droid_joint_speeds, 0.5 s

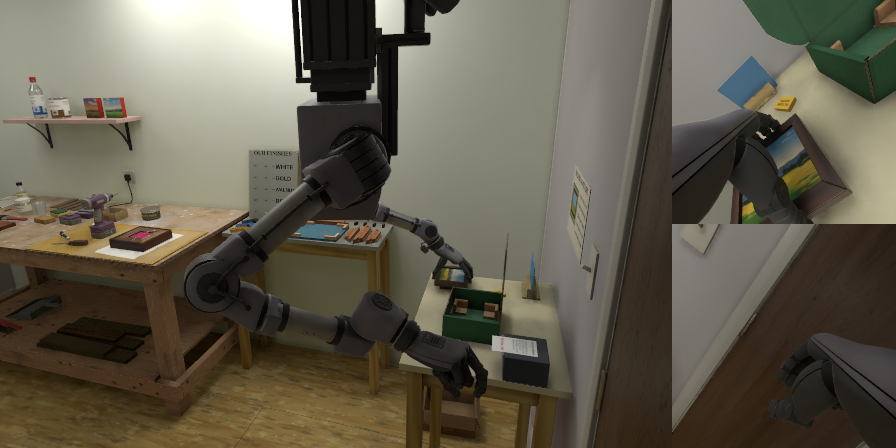R joints -61 24 129 -63 -33 92, 239 -349 222, 40 -15 -91, 85 -31 42, 28, tips 15 26 125, 22 68 125, 5 68 125, -11 40 66, -27 38 59. L joints -19 42 85 57 -31 -27, 356 526 34, 3 6 -100, -97 22 -1, 96, tips 15 17 120, 27 -114 119, 5 -113 122, -17 -114 118, -40 -102 103. Torso joints 748. Base. Camera 70 -1099 811, -8 94 -32, 100 8 -4

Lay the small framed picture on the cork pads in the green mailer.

[0.00, 0.00, 0.00, 0.00, 0.00, 0.00, 0.71, 0.000, 0.000, 0.000, 0.000, 0.000, 0.000, 0.000, 0.000, 0.000, 0.000, 0.000, 0.000, 0.000, 0.000, 0.000, -0.23, 0.20, 0.38, -0.26, 0.00, 0.53, 0.00, 0.000, 0.000, 0.000, 0.000, 0.000, 0.000, 0.000, 0.000, 0.000, 0.000, 0.000, 0.000, 0.000, 0.000, 0.000, 0.000, 0.000, 0.000, 0.000]
